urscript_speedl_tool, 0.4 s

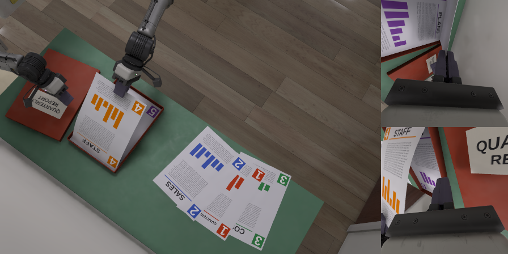R -376 1294 512, 51 79 -35, -65 62 45, 0. L -170 1170 497, -39 70 -59, -39 -71 -58, 2. Base. Camera 2161, 5 95 31, 100 -6 0

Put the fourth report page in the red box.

speedl(in_tool([0.000, 0.000, 0.000, 0.00, 0.00, 0.00]), a=5) # right
rq_move(254) # right
speedl(in_tool([0.002, -0.220, 0.060, -0.08, -0.01, -0.01]), a=5) # left
rq_move(255) # left
set_base([0.000, 0.000, 0.000])
